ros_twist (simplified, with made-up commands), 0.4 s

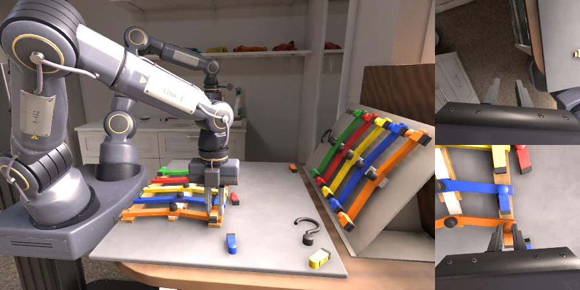R 468 -164 876, 0 0 -100, 100 -2 0, 17. L 380 430 984, 0 0 -100, -34 -94 0, 30. Base. Camera 544 -708 1190, -12 95 -27, 99 12 -2

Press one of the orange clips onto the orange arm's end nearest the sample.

right_twist: {linear: {x: -0.004, y: 0.002, z: -0.006}, angular: {x: 0.00, y: 0.00, z: 0.00}}
right_gripper: {position: 0.000}
left_twist: {linear: {x: 0.000, y: 0.000, z: 0.000}, angular: {x: 0.00, y: 0.00, z: 0.00}}
left_gripper: {position: 0.030}
cmd_vel: {linear: {x: 0.000, y: 0.000}, angular: {z: 0.000}}
